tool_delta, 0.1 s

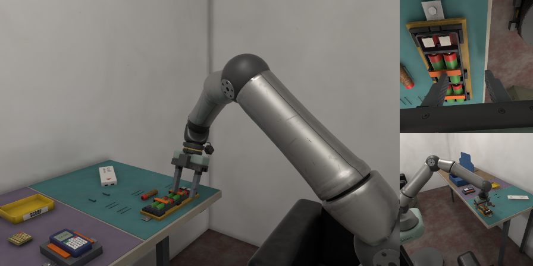R -51 388 853, -22 94 -27, 82 2 -57, 58. Base. Camera 436, 0 23 97, 100 0 0

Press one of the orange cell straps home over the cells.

R503501511498500501501 B500500500
